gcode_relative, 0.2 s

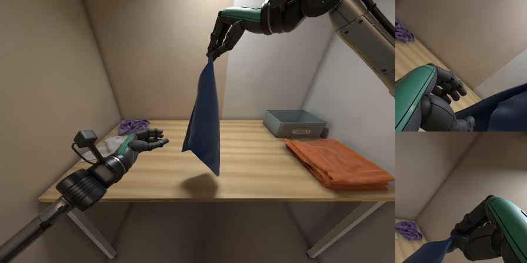R 570 -42 519, 45 47 -76, 53 55 65, 0, tips 16 42 123, 22 51 126, 5 47 125, -13 47 122, -28 49 109. L 503 117 286, 54 -83 -11, -84 -54 -1, 35, tips 15 -22 124, 21 -72 125, 4 -72 126, -13 -72 121, -28 -74 109. Base. Head 0 24. Camera 147 0 523, 86 0 -52, 0 -100 0

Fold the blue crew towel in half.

T2 G91 G1 X0.0 Y0.0 Z0.0 A0.0 B0.0 C0.0 S34.6
